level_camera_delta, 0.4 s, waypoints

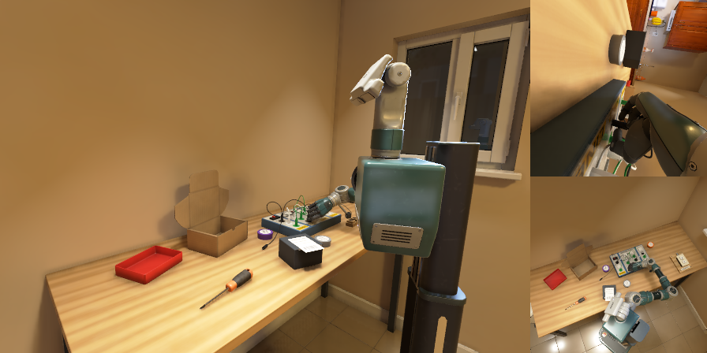R 208 398 1198, -80 54 26, -34 -4 -94, 8, tips 16 31 106, 18 64 108, 6 45 68, -10 42 60, -22 40 54. Base. Camera 453, 0 16 99, 100 -2 0

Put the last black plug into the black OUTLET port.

R520395498499500492505t501496500i500503500m500499507r500499505l501499506 B500500500
